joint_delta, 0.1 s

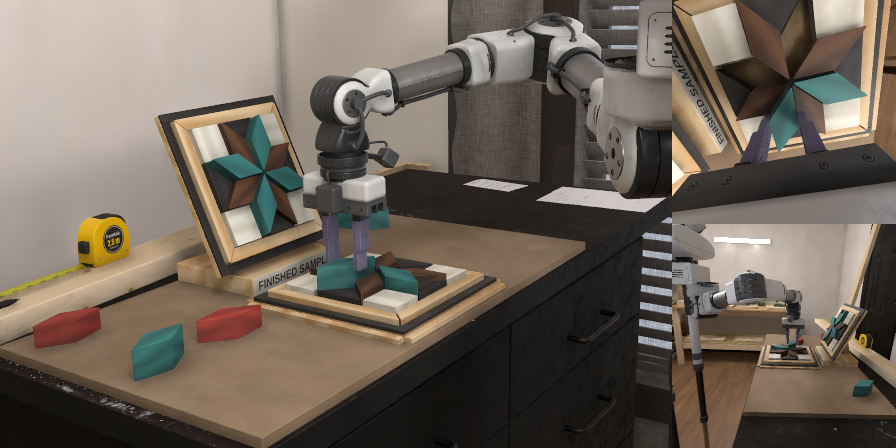R joints 51 105 -91 121 -78 82 -21, 648 69 82, 1 -1 -100, -100 0 -1, 37. Torso joints 690. Base. Camera -95 1076 460, 58 -77 -25, -80 -59 -4

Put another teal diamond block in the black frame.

R499497494501494496501492
